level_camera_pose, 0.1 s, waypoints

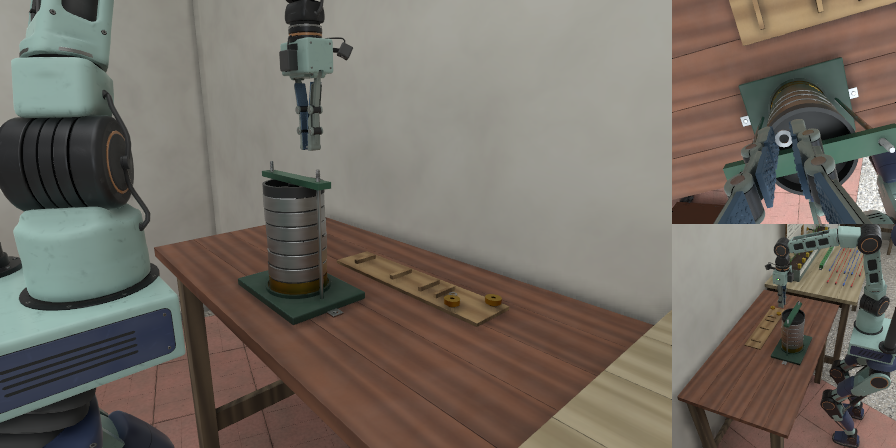R -53 64 850, 1 100 1, 61 0 -80, 15. Base. Camera 373, -1 27 96, 100 2 0
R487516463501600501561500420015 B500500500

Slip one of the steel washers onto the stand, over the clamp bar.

R476512466500600500561500421000 B499500500
